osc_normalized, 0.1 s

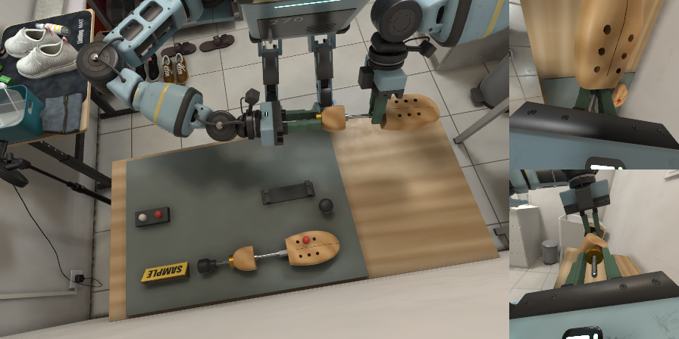R 455 -15 184, 0 100 -2, 90 1 44, 30. L 455 120 180, 42 0 -91, 91 1 42, 15. Base. Camera 793 -101 787, -35 -8 -93, 4 99 -10

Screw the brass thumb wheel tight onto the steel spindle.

[-0.002, -0.001, -0.003, 0.004, 0.336, -0.009, 0.63, 0.000, 0.000, 0.000, 0.000, 0.000, 0.000, 1.00, 0.000, 0.000, 0.000]
